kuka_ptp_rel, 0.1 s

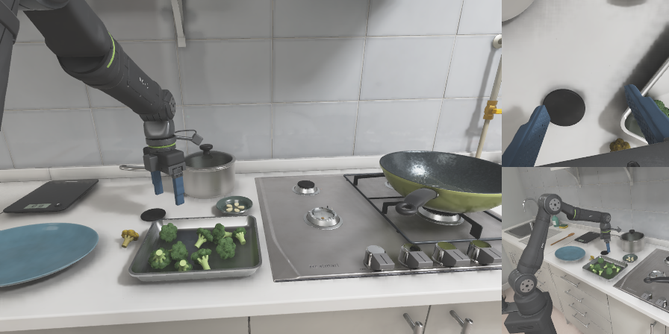R joints -41 43 71 0 66 41, 490 403 66, 0 0 -100, 0 -100 0, 84. Camera 147 -192 372, 70 63 -34, 67 -75 -2

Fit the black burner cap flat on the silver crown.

PTP_REL {A1 -1.12, A2 0.65, A3 -0.09, A4 0.01, A5 -0.55, A6 1.11}
